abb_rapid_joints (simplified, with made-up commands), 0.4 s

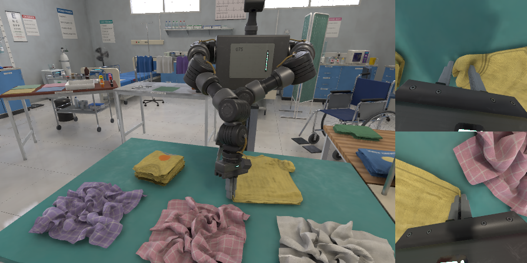R joints 83 2 -118 46 -56 3 103, 688 -124 797, 22 0 -97, 60 -79 14, 3. L joints 86 -16 -119 75 -49 2 3, 458 -139 802, 0 -23 -97, 0 97 -23, 36. Torso joints 744. Base. Camera 1311 -198 1277, -93 -6 -37, -6 100 0
T_ROB_R: MoveAbsJ [82.7,1.9,-117.8,46.5,-55.7,3.4,102.8], v10, fine, tool0;
T_ROB_R: g_MoveTo 2.9;
T_ROB_L: MoveAbsJ [85.7,-15.6,-119.1,74.8,-48.8,2.4,2.8], v10, fine, tool0;
T_ROB_L: g_MoveTo 35.9;
Set_torso [744.1];
Set_base [0.0,0.0,0.0];

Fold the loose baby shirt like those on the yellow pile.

T_ROB_R: MoveAbsJ [82.6,1.8,-117.9,46.2,-55.7,3.5,102.7], v10, fine, tool0;
T_ROB_R: g_MoveTo 4.9;
T_ROB_L: MoveAbsJ [85.1,-15.8,-119.1,74.0,-48.9,2.2,2.2], v10, fine, tool0;
